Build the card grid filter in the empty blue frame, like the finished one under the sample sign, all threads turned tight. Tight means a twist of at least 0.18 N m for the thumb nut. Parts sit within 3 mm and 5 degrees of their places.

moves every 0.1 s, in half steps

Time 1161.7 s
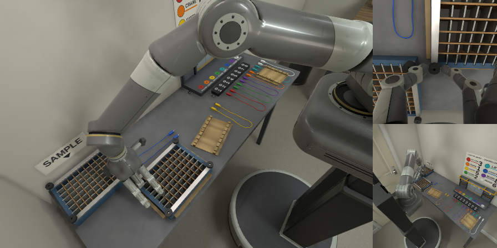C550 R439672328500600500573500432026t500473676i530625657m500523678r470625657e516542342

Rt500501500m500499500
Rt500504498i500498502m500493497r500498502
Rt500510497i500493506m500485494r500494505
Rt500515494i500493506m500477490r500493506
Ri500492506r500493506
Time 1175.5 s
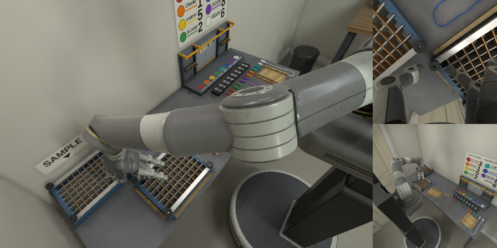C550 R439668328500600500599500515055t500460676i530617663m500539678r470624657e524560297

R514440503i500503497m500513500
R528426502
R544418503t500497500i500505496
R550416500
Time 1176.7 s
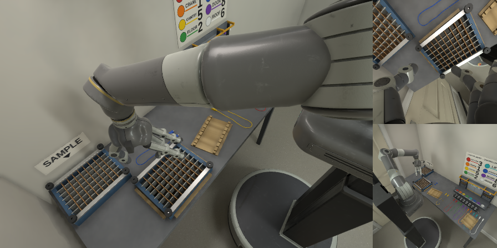C550 R457634329500600500599500515074t500450676i530623659m500548678r470624657e540529289

hold
hold
hold
Ri500503497
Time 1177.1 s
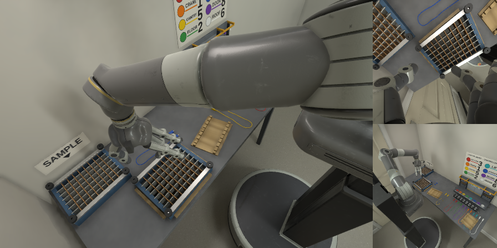C550 R457634329500600500599500515074t500450676i530623659m500548678r470624657e540529289

hold
hold
hold
hold
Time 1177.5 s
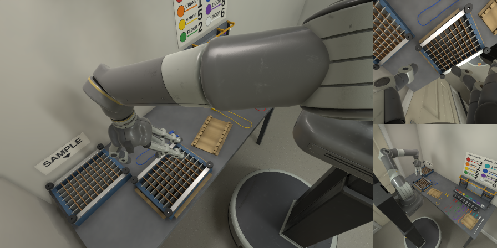C550 R457634329500600500599500515074t500450676i530623659m500548678r470624657e540529289

done
